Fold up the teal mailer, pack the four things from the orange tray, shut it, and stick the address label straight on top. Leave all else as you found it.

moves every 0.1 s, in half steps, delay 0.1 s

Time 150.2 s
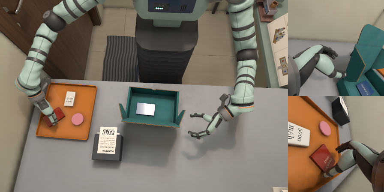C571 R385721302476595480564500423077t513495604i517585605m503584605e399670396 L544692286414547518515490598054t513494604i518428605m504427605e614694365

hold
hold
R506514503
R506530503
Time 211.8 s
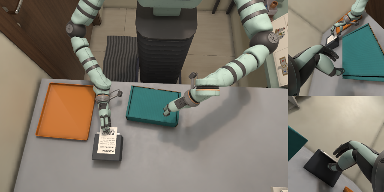C571 R457714286517557419497418442029t513519605i518560605m503560605e417685396 L526694301500600500591500541034t512484604i518437605m504438605e607652353

Rt500505500i500496500m500494500
Rt500505500i500496500m500494500
Rt500504500i500496500m500494500
Rt500504500i500496500m500494500
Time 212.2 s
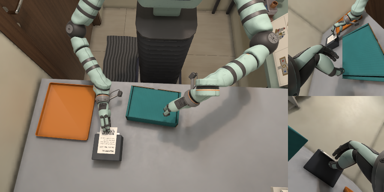C571 R457714286517556419497418442016t513525605i518555605m503552606e417685396 L526694301500600500591500541034t512484604i518437605m504438605e607652353

Rt500505500i500496500m500494500
Rt500505500i500496500m500494500
Rt500505500i500496500m500499499
Rt500505500i500496500
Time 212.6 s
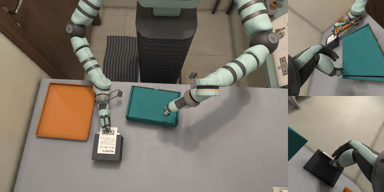C571 R457714286517556419498418442007t513530605i518550605m503549606e417685396 L526694301500600500591500541034t512484604i518437605m504438605e607652353

Rt500505500i500495500
R502496500t500506500i500495500
Rt500501499i500495500
Rt500507497i500497498m500498499
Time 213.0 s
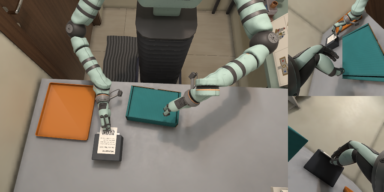C571 R457714286517556419498418442003t513532606i518546606m503549605e417685397 L526694302500600500591500541034t512484604i518437605m504438605e607652353

Rt501517493i499491496m500495498
Rt503527488i499486493m501492497
R502492502t503527486i499485492m501491496
R502484500t503524488i497484492
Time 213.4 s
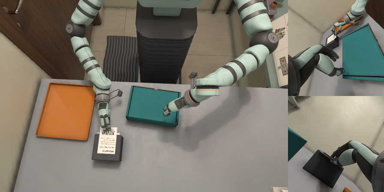C571 R457713286517556419497418443000t513536604i521545605m504548605e417685396 L526694302500600500591500541034t512484604i518437605m504438605e607652353

R504472503m500491495
R501462506i499483491m500492496
R502456513502500500500
R502454514502500498500t503520489
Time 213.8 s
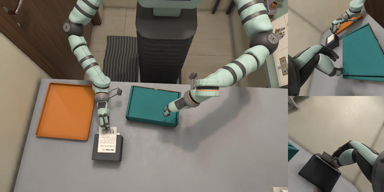C571 R457706286517557420497419442000t513538603i517545605m504547604e413681397 L526694301500600500591500541034t512484604i518437605m504438605e607652353

R502454514502500498500
R503454517504500501500
R503454521
R503452527
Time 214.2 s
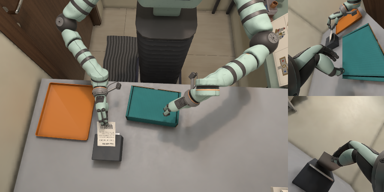C571 R457698290517559421497420440000t512538603i517545605m504547604e409676397 L526694301500600500591500541034t512484604i518437605m504438605e607652353

R503454531
R503458531
R502468525
R504480515
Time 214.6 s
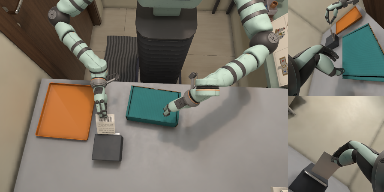C571 R457688296517559421497420440000t512538603i517545605m504547604e403668400 L526694301500600500591500541034t512484604i518437605m504438605e607652353

R503490509
Rt504520490i499483491
hold
hold
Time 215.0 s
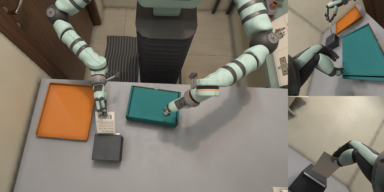C571 R457687297517559421497420440000t513538603i519545605m504547604e402667401 L526694301500600500591500541034t512484604i518437605m504438605e607652353

R539494519500504498500
R575492535501508496500
R588492542501508496500
R590492542501508496500
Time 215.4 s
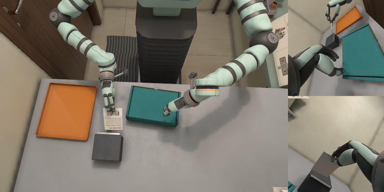C571 R470687303515559420493420440000t513538603i519544605m504547604e407672397 L526694301500600500591500541034t512484604i518437605m504438605e607652353

R588492542501510494500
R586492541501510494500
R586492541501510496500
R586492541501508496500t504520490m500491495
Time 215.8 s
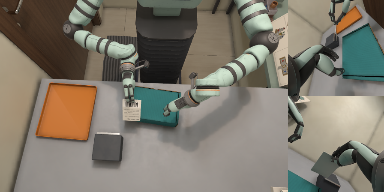C571 R489686312510559420485421440000t513538603i519544605m504547604e420684392 L526694301500600500591500541034t512484604i518437605m504438605e607652353

R578492540499508496500
R569494534499508496500
R547496524
R524496514500502500500
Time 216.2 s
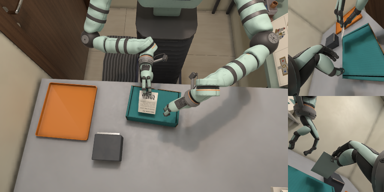C571 R504685318508558419480422441000t513538603i519544605m503546604e435694390 L527694301500600500591500541034t512484604i518437605m504438605e607652353

R509498506
R502498502
hold
hold
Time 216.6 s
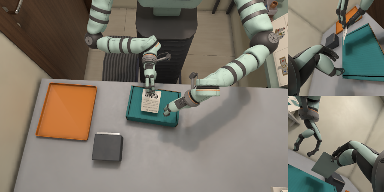C571 R505685319508558419479422441000t513538603i519544605m503546604e436694390 L526694301500600500591500541034t512484604i518437605m504438605e607652353

hold
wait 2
R498498502t504519491i497482491
hold
hold
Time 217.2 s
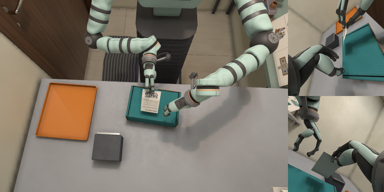C571 R504685319508558419479422441000t513537603i518544605m503546604e436694390 L527694301500600500591500541034t512484604i518437605m504438605e607652353

hold
R498518502
R496538499 L495498503500504500500
R498540502498500500500 L468506507500520500500
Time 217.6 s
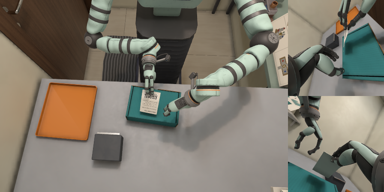C571 R504690319507558419480422441000t513537603i518544605m503546604e435695391 L526694301500600500592500540034t512484604i518437605m504438605e606652353

R501532506496500501500 L441516512500536500500
R502528513494500501500 L429520512500542500500
R501524518494500501500 L427524512498540500500
R502522523496500499500 L433532513498530500500
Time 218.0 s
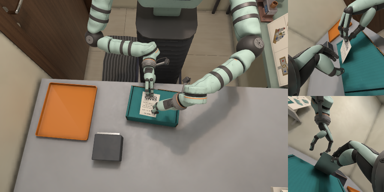C571 R504696321507555417480419445000t513537603i518544605m503546604e435697395 L512699303500600500599500511034t512484604i518437605m504438605e590656351

R503522521498500500500 L445538513500520500500
R503524517 L462542510
R504526515 L477542506498502500500
R504526511 L493536503498500498500
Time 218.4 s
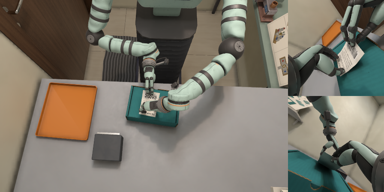C571 R505702324507554416480419445000t513537603i518544605m503546604e436699398 L503708305500600501600500502034t512484604i518437605m504438605e580659352

R503524509 L504522503499500496500
R503524507 L502492502500500500500
R501520504 L501472508500500502500m500499501
R500510502 L503472531
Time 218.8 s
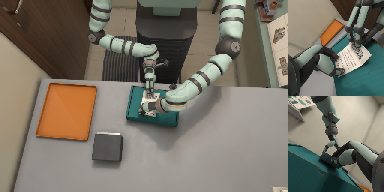C571 R505708325507554416480419445000t513537603i518544605m503545604e436701401 L502709306501600500600499502034t512484604i518437605m504437605e579660352

R502502502 L509490556500498502500
L510510550m500501500
L507522528500500500500
L507526509501500494500
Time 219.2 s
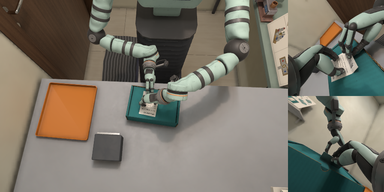C571 R505709325507554416480419445000t513537603i518544605m503545604e436701401 L503711314500600499600500503034t512484604i518437605m504437605e587663353

L508522503501500492500
L508518501
L508518501501500494500m500500501
hold
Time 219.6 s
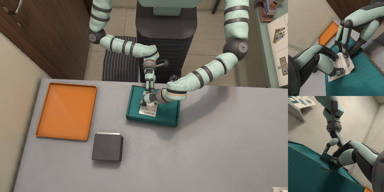C571 R505709326507554416480419445000t513537604i518544605m503545604e437701401 L504711315502600500600498503034t512484604i517437605m504437604e586663353

hold
R500494498t503515494i499486493m501495497 Li500501501
R498494498t501505498i500495498m500498499
R498494498t500499500i500501500m500501500 Lm500500502
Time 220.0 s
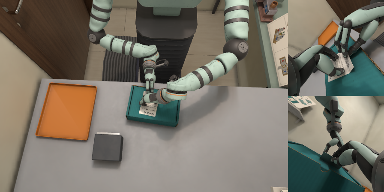C571 R505708325507554416480419445000t513537604i517544605m503546604e436701400 L504711315502600500600498503034t512484604i517437605m503437605e586663353

R498492498t500499500m500501500 Li501502501
R499492496t500498500i500502500m500502500
Rt500498500i500502500m500503500
R500494498t500493500i500506500m500506500
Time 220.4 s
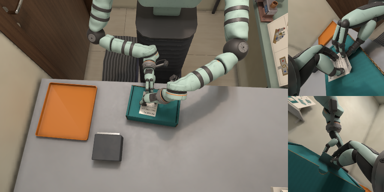C571 R505708325507554416480419445000t513534604i517546605m503548604e436700400 L504711315502600500600498503034t512484604i518437606m504437605e586663353

R500492498t499488500i500508500m500508501 Lm500500501
R501496504t499487500i500507500m500506501
R504500513t499489500m501503501
R505500517t500493500
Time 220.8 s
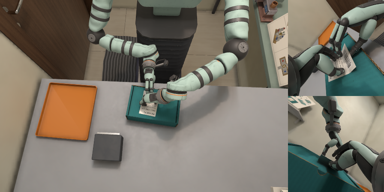C571 R505707325507554416480419445022t512520604i517554605m503555605e436701401 L504711315502600500600498503034t512484604i518437606m504437605e586663353

R504496523i500501500 Li501502499
R507494532
R508494538t501501499 L508518499i499500500m499497502
R509494542 Li499498501
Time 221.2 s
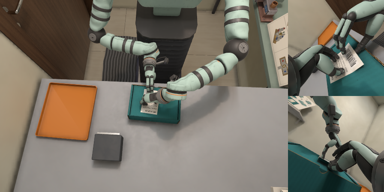C571 R505707330507554416480418446024t511518604i517555605m504555605e436703404 L504712315502600500600498502029t512484604i519442604m504442604e586663353

R509492542t502502500 Li499496501m499493503
R504496525500500500500t501503500 Li499495501m499492503
Rt500503500 L505518497501500496500i499494501m499491503
Rt500503500 Li498494502
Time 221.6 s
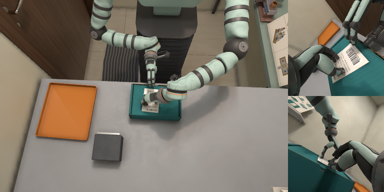C571 R507707336507554416480418446022t513521604i517555605m504555605e437704408 L504711315503600500600497502030t512484604i518441604m503441604e586663353

R498498498 Li498494502m499490503
Li498493502
R492496499t500496500i500505500m500504500 L503516496501498496500m500489503
R464486500t500490500i500510500m500510500 L504504503500494498500i499492501
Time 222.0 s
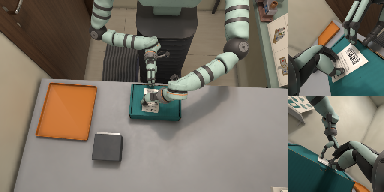C571 R506706337507554416480418446022t513522604i517556605m504556605e436704408 L505711315502600500600498502032t512484604i517439605m503439605e586663353

R433474499t500485500i500515500m500515500e435468503 L506490513500490500500m500490503e527490498
R419470490t500484500i500516500m500516500 L505476519500488502500
R418470482 L506468525499488504500i501502500m501498501
R421468478t500494500 L509474544i501504499m501506498
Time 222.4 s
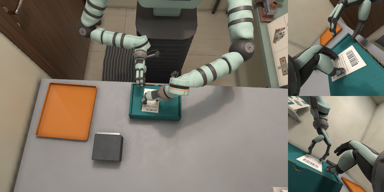C571 R492702334507554416480419445053t513507604i518573605m504572605e425698409 L506708317501600500600499509040t512484604i517433606m503430608e591662353

R425470475 L509488556i501504499m500507497
R429472474 L506508546
R437476477 L503526529i500501500m500502499
R458484485 L503530517501500496500m500501500
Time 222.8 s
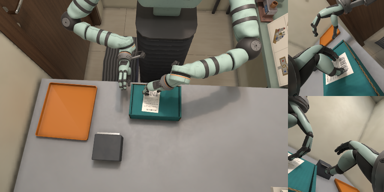C571 R474695328507554416480419445060t513503604i518576605m504575605e408681408 L507709328500600500599500511034t512484604i518437605m503436605e598663354

R479490492 L506528511501500494500
R494494499 L505516507
hold
L506510503
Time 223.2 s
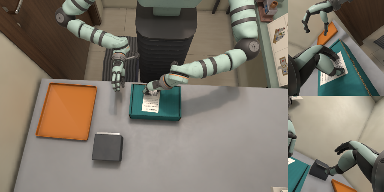C571 R471694327507554416480418446060t513503604i518576605m504575605e406679408 L507712329502600500599498511034t512484604i517437605m503437605e598664355

R502498500
Lm501501501
hold
Li501500501
R504498501
Lm501500502
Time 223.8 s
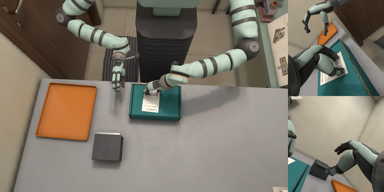C571 R471695327507554416480419446060t513503604i518576605m504575605e406679408 L507712329501600500599499511034t512484604i518438605m504437605e598664355

hold
hold
L502482502502500498500t500506500i501493500m500494501
L506456501502498502500t500512501i501486500m500486501
L538444492499478504500t500512500i500487499m500487499
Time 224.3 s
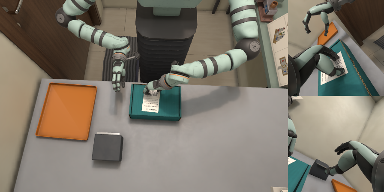C571 R471695327507554416480419446060t513503604i518576605m504575605e406679408 L507710329501600500599499511036t512485604i518436606m504436606e598663355

L576448485500458500500i499493499m500493499
L594452484500450500500
R504496503 L594454482500448500500i499500500
L586458482500450500500
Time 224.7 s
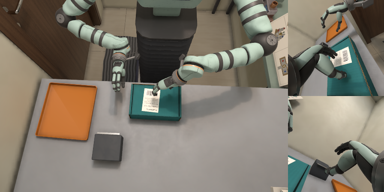C571 R471694327507554416480419446060t513503604i518576605m504575605e406679408 L523698325500600500591501542059t512496604i518424605m504424605e617654358

L576462485500456498500
L550474490502472498500
L525486496502486500500
L510494500500494500500
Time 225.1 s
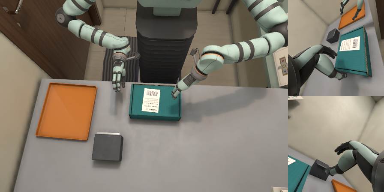C571 R471694327507554416480418446060t513503604i518576605m504575605e406679408 L537692322500600500576500565060t512496604i517424605m504424605e625649361

hold
hold
hold
hold
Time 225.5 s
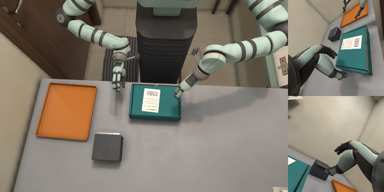C571 R471694327507554416480419446060t513503604i518576605m504575605e406679408 L538692322500600500575500566060t512496604i517424605m504424605e625648362

hold
hold
hold
hold
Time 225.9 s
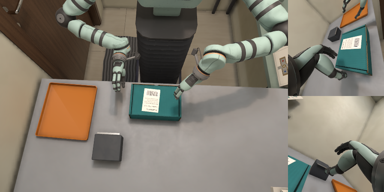C571 R471695327507554416480419446060t513503604i518576605m504575605e406679408 L538692322500600500575500566060t512496604i517424605m504424605e625648362

hold
hold
hold
hold
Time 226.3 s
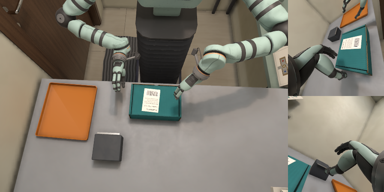C571 R471695327507554416480419446060t513503604i518576605m504575605e406679408 L538692322500600500575500566060t512496604i517424605m504424605e625648362

done
